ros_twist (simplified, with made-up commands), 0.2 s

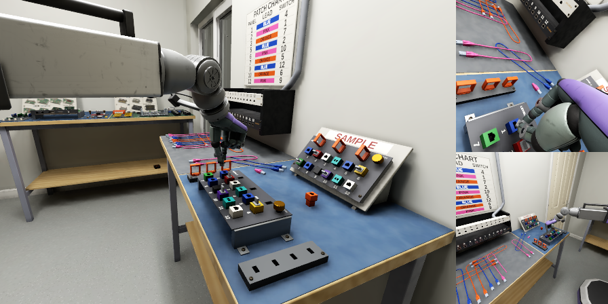R 644 436 105, 0 1 -100, 72 70 0, 0, tips 21 41 122, 21 56 121, 5 29 74, -8 27 70, -18 29 63. Base. Camera 530 -89 285, 22 93 -29, 97 -23 2

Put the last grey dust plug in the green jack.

twist: {linear: {x: -0.092, y: -0.003, z: -0.014}, angular: {x: 0.02, y: 0.02, z: -1.30}}
gripper: {position: 0.000}
thumb: {thumb_x: 0.000, thumb_y: 0.000, thumb_z: 0.000}
index: {index_x: 0.000, index_y: 0.000, index_z: 0.000}
middle: {middle_x: 0.000, middle_y: 0.000, middle_z: 0.000}
ring: {ring_x: 0.000, ring_y: 0.000, ring_z: 0.000}
little: {little_x: 0.000, little_y: 0.000, little_z: 0.000}
cmd_vel: {linear: {x: 0.000, y: 0.000}, angular: {z: 0.00}}
